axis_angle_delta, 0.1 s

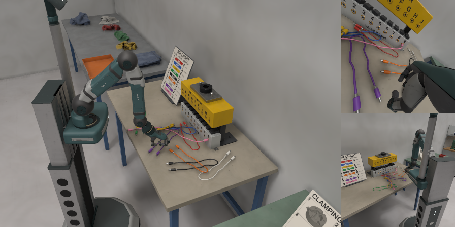R 447 49 898, -5 3 -100, 100 3 -5, 16, tips 17 25 107, 17 69 108, 6 44 74. Base. Camera 516 -1315 2060, 0 83 -56, 100 0 -1

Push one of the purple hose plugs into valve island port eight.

position: -1.5 -0.5 -1.1; rotation: 0.50 -0.04 -0.86 11.0; gripper: 1.7; thumb: 0.0 0.1 0.0; index: 0.0 -0.1 0.0; middle: 0.0 0.0 0.0
base: 0.0 0.0 0.0
